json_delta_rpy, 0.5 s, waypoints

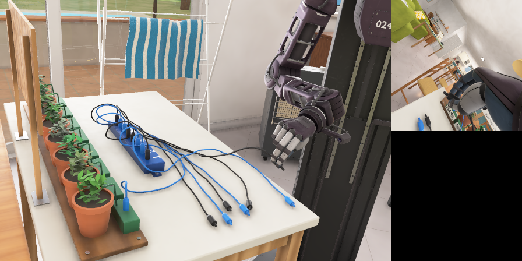R 392 -215 164, 38 -45 -81, 82 -24 52, 8, tips 12 29 104, 20 49 105, 6 50 105, -9 36 47, -18 35 42. Base. Camera 1147 -227 536, -89 -21 -40, -27 96 9

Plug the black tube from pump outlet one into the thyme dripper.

{"arm": {"position": {"x": 10.3, "y": -17.0, "z": 24.4}, "rotation": {"roll": -17.9, "pitch": 1.0, "yaw": 12.3}, "grip": 0.00, "thumb": {"thumb_x": 1.2, "thumb_y": 18.0, "thumb_z": -7.0}, "index": {"index_x": -1.6, "index_y": -9.2, "index_z": -3.1}, "middle": {"middle_x": -1.5, "middle_y": -10.0, "middle_z": -4.0}, "ring": {"ring_x": -0.2, "ring_y": 0.2, "ring_z": -0.1}, "little": {"little_x": 0.3, "little_y": 0.0, "little_z": -0.1}}}
